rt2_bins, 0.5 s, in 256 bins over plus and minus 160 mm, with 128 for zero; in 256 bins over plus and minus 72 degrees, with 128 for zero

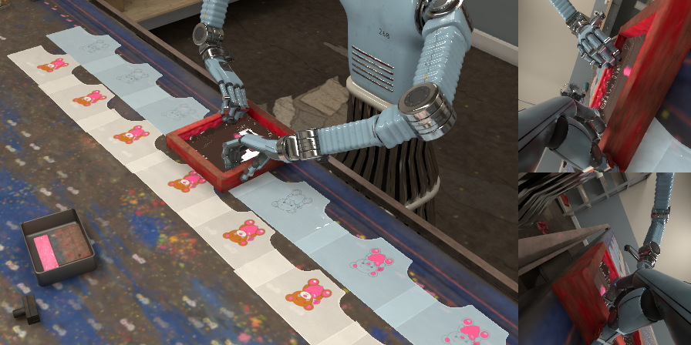R 386 -268 30, 46 9 -88, 0 99 11, 40, tips 16 61 127, 25 117 127, 6 117 127, -11 118 123, -27 121 107. L 510 -35 31, 50 -10 -86, 0 99 -11, 18, tips 16 -71 128, 24 -105 127, 6 -105 127, -11 -106 122, -28 -102 106. Camera 1347 1130 1139, -48 -63 -61, -79 61 -1

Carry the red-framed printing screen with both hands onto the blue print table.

0 128 129 151 128 128 128 114 128 120 129 128 135 128 128 135 128 128 136 128 128 135 127 128 128 128 128 128 128 247 128 128 128 128 128 128 128 128 128 128 128 128 128 128 128
